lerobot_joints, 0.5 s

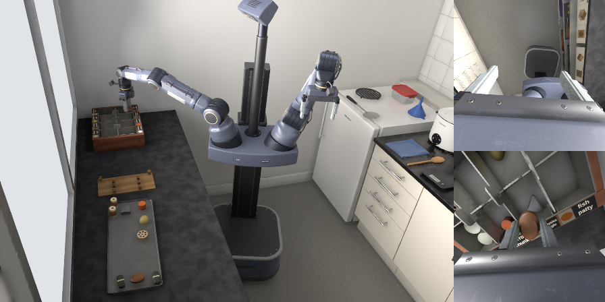R joints 113 51 -28 39 35 78 -32, -248 -732 143, 0 0 -100, -99 17 0, 36. L joints -19 15 3 60 -21 111 15, 427 208 517, 0 0 -100, 0 -100 0, 110. Torso joints 563. Base. Camera 1803 -157 1248, -83 1 -56, -2 100 5
{"right_j1.pos": 113.4, "right_j2.pos": 51.2, "right_j3.pos": -28.1, "right_j4.pos": 38.6, "right_j5.pos": 34.8, "right_j6.pos": 78.1, "right_j7.pos": -31.8, "right_grip.pos": 32, "left_j1.pos": -18.6, "left_j2.pos": 15.4, "left_j3.pos": 3.0, "left_j4.pos": 60.2, "left_j5.pos": -20.8, "left_j6.pos": 110.8, "left_j7.pos": 15.2, "left_grip.pos": 100, "t1.pos": 563.0, "forward.pos": 0.0, "left.pos": 0.0, "turn_left.pos": 0.0}

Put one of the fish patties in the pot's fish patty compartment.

{"right_j1.pos": 113.3, "right_j2.pos": 51.0, "right_j3.pos": -28.2, "right_j4.pos": 38.9, "right_j5.pos": 34.7, "right_j6.pos": 77.9, "right_j7.pos": -31.8, "right_grip.pos": 31, "left_j1.pos": -18.6, "left_j2.pos": 15.6, "left_j3.pos": 3.0, "left_j4.pos": 60.0, "left_j5.pos": -20.8, "left_j6.pos": 110.8, "left_j7.pos": 15.2, "left_grip.pos": 100, "t1.pos": 563.0, "forward.pos": -72.2, "left.pos": -23.5, "turn_left.pos": -0.1}
